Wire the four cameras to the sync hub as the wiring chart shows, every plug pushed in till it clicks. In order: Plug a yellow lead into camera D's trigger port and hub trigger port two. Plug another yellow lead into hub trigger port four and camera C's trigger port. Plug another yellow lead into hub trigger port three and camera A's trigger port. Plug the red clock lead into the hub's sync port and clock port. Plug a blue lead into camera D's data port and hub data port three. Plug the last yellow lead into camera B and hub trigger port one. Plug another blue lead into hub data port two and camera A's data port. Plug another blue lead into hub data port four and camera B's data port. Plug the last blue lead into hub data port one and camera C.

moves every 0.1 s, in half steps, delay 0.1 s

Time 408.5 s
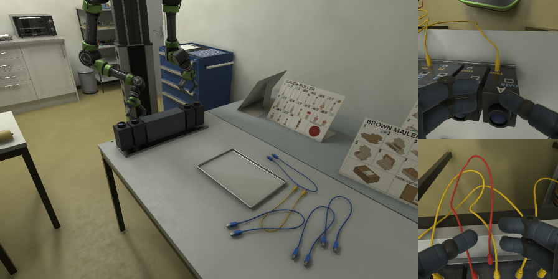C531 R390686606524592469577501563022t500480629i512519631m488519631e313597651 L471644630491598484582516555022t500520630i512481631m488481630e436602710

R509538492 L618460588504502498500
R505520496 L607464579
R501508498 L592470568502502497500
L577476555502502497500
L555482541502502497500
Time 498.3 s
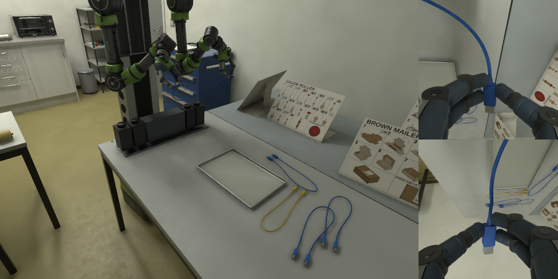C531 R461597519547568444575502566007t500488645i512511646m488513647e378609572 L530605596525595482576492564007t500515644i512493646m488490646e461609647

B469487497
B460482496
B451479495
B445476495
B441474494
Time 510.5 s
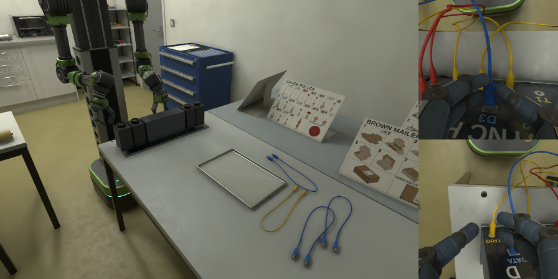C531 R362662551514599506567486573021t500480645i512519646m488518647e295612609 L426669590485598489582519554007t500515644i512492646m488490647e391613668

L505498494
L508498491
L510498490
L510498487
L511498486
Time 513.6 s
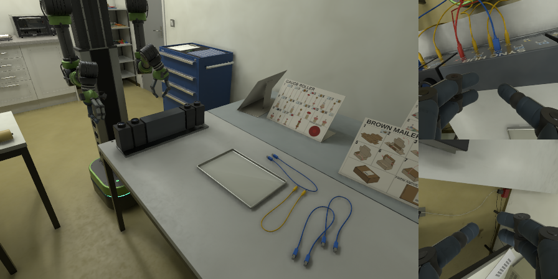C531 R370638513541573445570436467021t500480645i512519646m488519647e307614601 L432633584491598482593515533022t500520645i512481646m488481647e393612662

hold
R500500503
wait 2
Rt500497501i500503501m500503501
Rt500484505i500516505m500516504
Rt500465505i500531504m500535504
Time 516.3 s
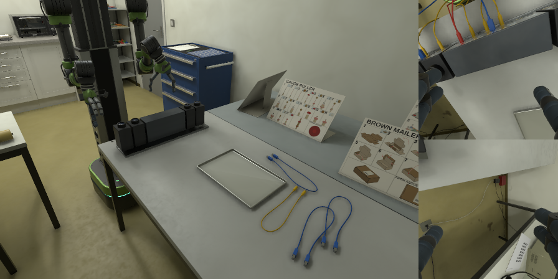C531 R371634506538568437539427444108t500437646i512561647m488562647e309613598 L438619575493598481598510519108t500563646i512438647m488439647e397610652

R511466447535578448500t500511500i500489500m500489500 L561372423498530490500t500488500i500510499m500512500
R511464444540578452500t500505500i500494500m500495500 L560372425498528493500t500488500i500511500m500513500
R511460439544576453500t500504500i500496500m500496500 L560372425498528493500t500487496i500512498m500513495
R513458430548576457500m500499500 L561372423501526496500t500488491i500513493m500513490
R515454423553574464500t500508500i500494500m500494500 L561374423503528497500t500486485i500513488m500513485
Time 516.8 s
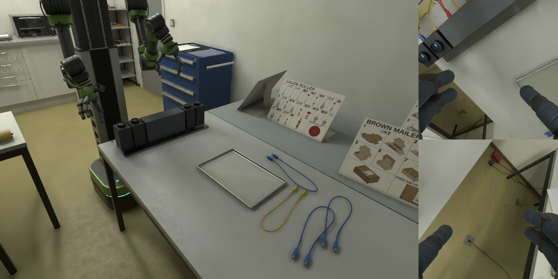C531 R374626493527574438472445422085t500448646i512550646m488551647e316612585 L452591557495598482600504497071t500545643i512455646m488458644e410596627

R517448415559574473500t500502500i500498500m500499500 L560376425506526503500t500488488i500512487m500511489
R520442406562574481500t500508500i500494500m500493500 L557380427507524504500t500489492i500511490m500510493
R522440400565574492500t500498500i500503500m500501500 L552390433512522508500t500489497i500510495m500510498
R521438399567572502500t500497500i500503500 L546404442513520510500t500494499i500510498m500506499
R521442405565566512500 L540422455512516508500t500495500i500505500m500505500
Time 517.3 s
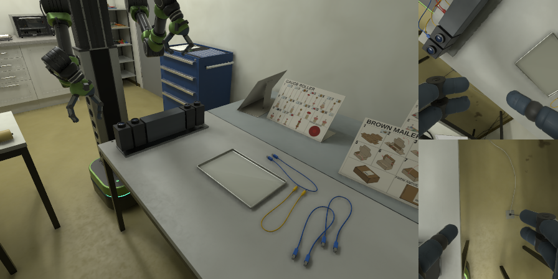C531 R378616473511594467423487438076t500453646i512546647m488547647e326601557 L465565540489599491597508478035t500526630i512473631m488475631e424571606

R519444413561564519500 L530438465507512507500t500495500i500505500m500505500
R517446417543572513500 L518460481504508504500t500499500i500501500m500501500
R516446419521584504500 Lt500495498i500504499m500503499
R516448419504594498500 L502492504t500499500i500501500m500501500
R516448416497598497500 Lt500494498i500504499m500504499
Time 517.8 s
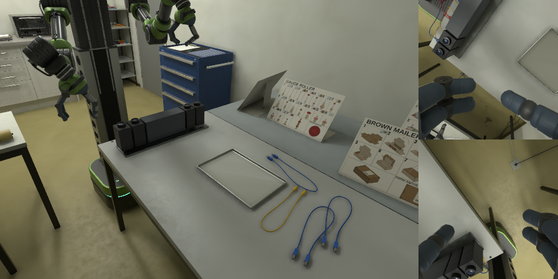C531 R381604453496600501401496486082t500450646i512549647m488549647e336574529 L470555534485599498595514471024t500521629i512479630m488480630e430553599

R517448417494598497500 Lt500499500i500501500m500501500
R517452417494596497500 Lt500496498i500504499m500503499
R518456426496588499500 Lt500502502i500500501m500500501
R515462434494576500500
R511466447494564500500 Lt500502502m500499501
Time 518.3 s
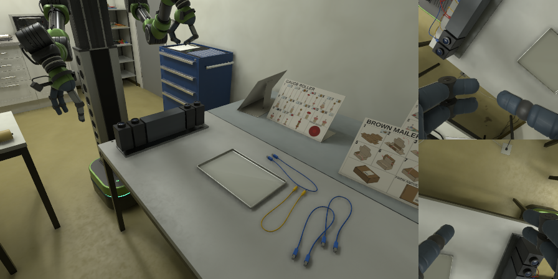C531 R385594435499600504416497555082t500450646i512549647m488549647e339560522 L470555534485599497595514472019t500518629i512482630m488482630e430553599

R509472459494550500500 Lt500501500
R505482474494532500500
hold
hold
hold
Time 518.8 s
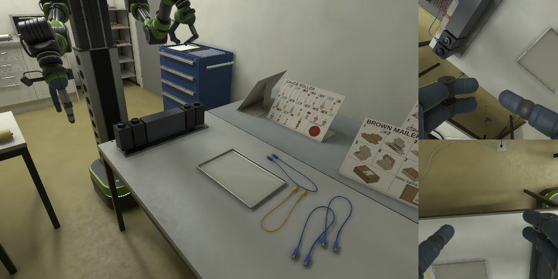C531 R387589427500600501436499576082t500450646i512549647m488549647e342550519 L470555534485599497595514472021t500520629i512481631m488482631e430553599

hold
hold
hold
R497496509500502500500 L500496506
R499496510
R499496510
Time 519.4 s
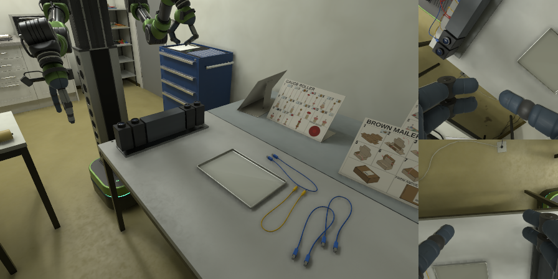C531 R387589427499600501436499577082t500450646i512549647m488549647e342551519 L470555534485599497595514472021t500520629i512481631m488482631e430553599

R499496507 L500498506
hold
hold
hold
B503502502
B510507506
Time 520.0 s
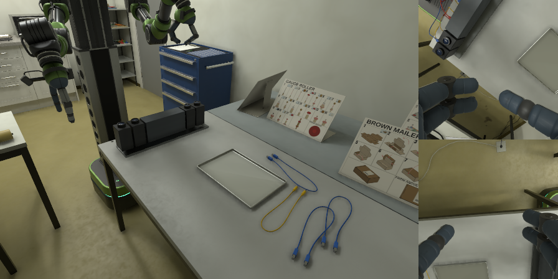C531 R387589428499600501436499577082t500450646i512549647m488549647e342552519 L470554534485599497595514472021t500520629i512481631m488482631e430553599

B520514511
B529520516
B536525520
B541528523
B542529523
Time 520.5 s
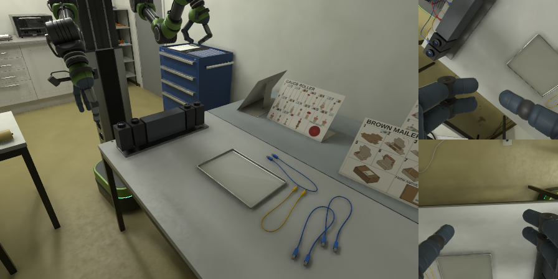C531 R410589428500600501433499574082t500450646i512549647m488549647e363551517 L489554538485599497596514476021t500520629i512481631m488482631e446553601

B539527522
B534524520
B528519516
B519513511
B509506505
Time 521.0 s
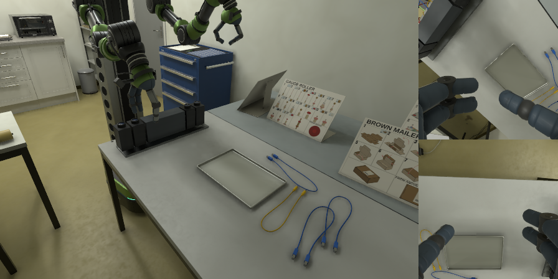C531 R452589430499600501427499569082t500450646i512549647m488549647e396552515 L521555545485599495598514483021t500520629i512481631m488482631e473553605

B505501503
B509498506
B517496511
B525495515
B532494519
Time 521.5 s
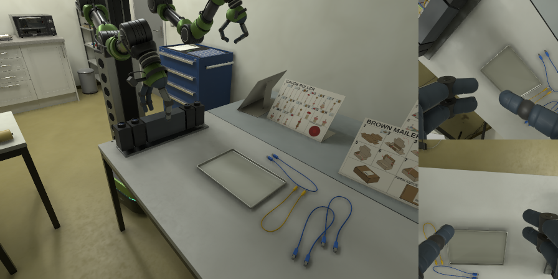C531 R460588429500600501426500567082t500450646i512549647m488549647e404552512 L526553547486599495598513486022t500520629i512481631m488482631e479553604

B538494522
B542493525
B544492527
B545492528
B546492528
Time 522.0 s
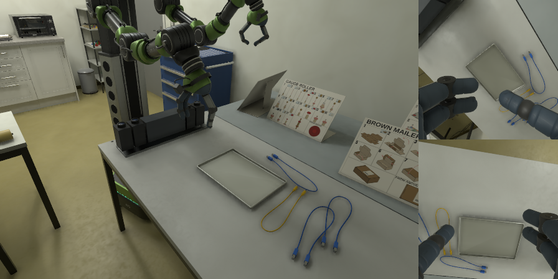C531 R494590421499600501420499560082t500450646i512549647m488549647e429552500 L550555544486599494599514494022t500520629i512481631m488482631e496553598

B545492527
B542492525
B537493523
B532494520
B526495516
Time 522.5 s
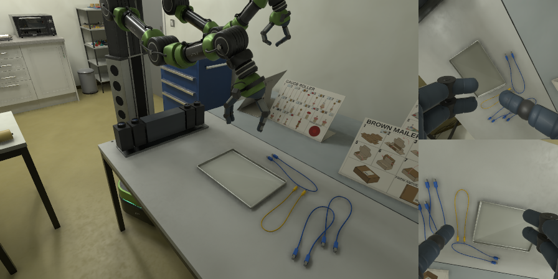C531 R531590416499600501415498552082t500450646i512549647m488549647e459552489 L575555544486599493599514504022t500520629i512481631m488482631e516553593

B519497511
B511498507
hold
hold
hold
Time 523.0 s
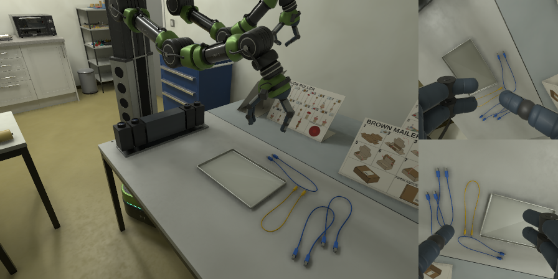C531 R545590416499600501413499549082t500450646i512549647m488549647e470552485 L584555545487599492599514507022t500520629i512481631m488482631e523553591

hold
hold
hold
hold
hold
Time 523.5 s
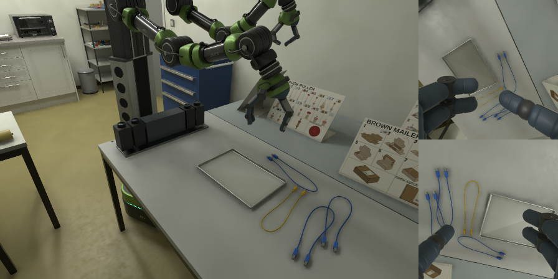C531 R544589416499600501413499549082t500450646i512549647m488549647e470552485 L584555545487599492599514507022t500520629i512481631m488482631e523553591

hold
hold
R497502504 L497504504
R500512504e504502498 L499514503e502508499
R500520504e504514498 L500522504e502518499
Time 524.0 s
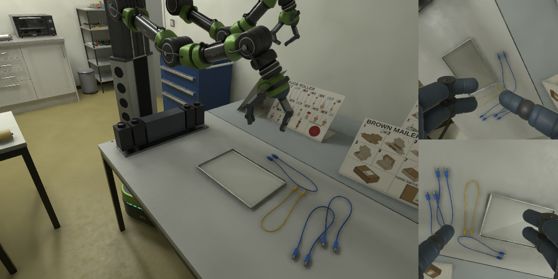C531 R544589416499600501413499549082t500450646i512549647m488549647e470552485 L584554545487599492599514507022t500520629i512481631m488482631e523553591

R498530505e504526498 L500530504e504528498
R497536504e504532498 L500536504e504536498
R497544504e504540498 L499546503e502544499
R497552504e504544498 L497554504e502552499
R497560504e502548499 L497562504e501556502
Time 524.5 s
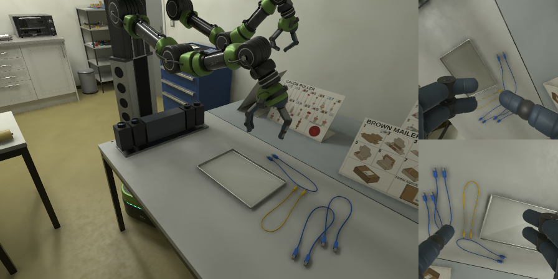C531 R544596416499600501413499549082t500450646i512549647m488549647e470559485 L584561545487599492599514507022t500520629i512481631m488482631e523561591

R498562505e502548499 L497564504e499556503
R498556505e502544499 L499558503e501552502
R498550505e504542498 L499550503e502548499
R497546504e504542498 L498548505e502546499
R497544504e504542498 L498546505e502544499
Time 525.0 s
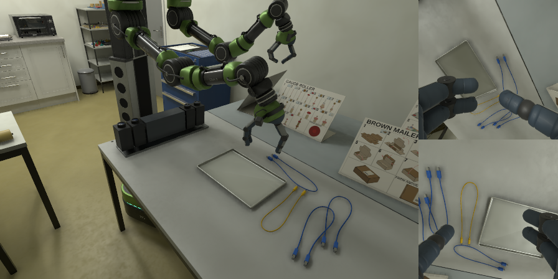C531 R544610416499600501413499549082t500450646i512549647m488549647e470571486 L584575545487599492599514507022t500520629i512481631m488482631e523573592

R497546504e504540498 L498548505e502546499
R497546504e504540498 L499546503e502544499
R497546504e504540498 L499546503e502544499
R497548504e504542498 L499548503e502546499
R498546505e504542498 L499548503e502546499
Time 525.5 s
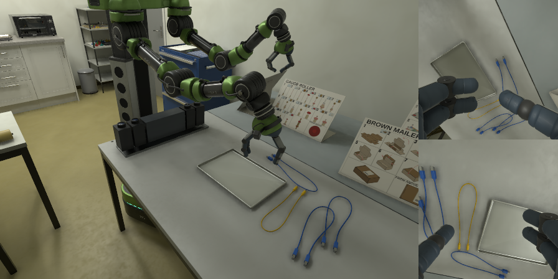C531 R544621416499600501413499549082t500450646i512549647m488549647e470582486 L584586545487599492599514507022t500520629i512481631m488482631e523584592

R498546505e504542498 L497548504e502546499
R500544504e504540498 L497546504e502544499
R499548503e504542498 L497550504e502548499
R497552504e504544498 L499554503e502550499
R497550504e502544499 L499552503e503548501
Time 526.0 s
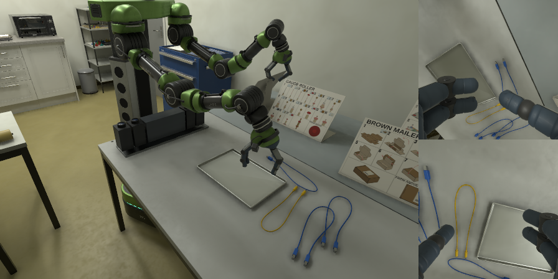C531 R544632416499600501413499549082t500450646i512549647m488549647e470593486 L584597545487599492599514507022t500520629i512481631m488482631e523595591

R497548504e502542499 L499548503e503546501
R497544504e504540498 L500546504e503544501
R497544504e504540498 L498544505e502544499
R497542504e504540498 L498544505e502544499
R499546503e504540498 L499546503e502546499
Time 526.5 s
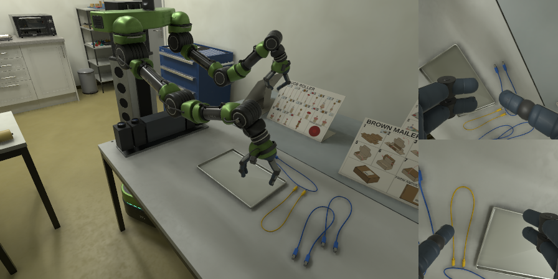C531 R544643416499600501413499549082t500450646i512549647m488549647e470604486 L584609545487599492599514507022t500520629i512481631m488482631e523606592

R500546504e504542498 L499548503e502546499
R500548504e504544498 L499550503e502548499
R498550505e502546499 L499552503e502550499
R497550504e502546499 L499552503e500550500
R497550504e502544499 L499552503e500550500
